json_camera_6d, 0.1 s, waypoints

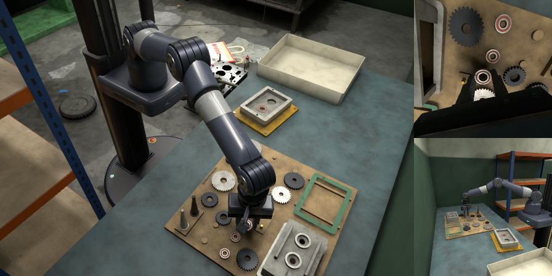R 109 237 836, 0 68 74, -100 -4 4, 34. Base. Camera 811, 0 -68 -73
{"arm": {"position": [0.109, 0.237, 0.836], "rotation": [-0.052, 0.734, -0.677, -0.999, -0.038, 0.035], "gripper": 0.034}, "base": [0.000, 0.000, 0.000]}

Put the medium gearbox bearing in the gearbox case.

{"arm": {"position": [0.119, 0.179, 0.831], "rotation": [-0.051, 0.732, -0.679, -0.999, -0.042, 0.030], "gripper": 0.000}, "base": [0.000, 0.000, 0.000]}
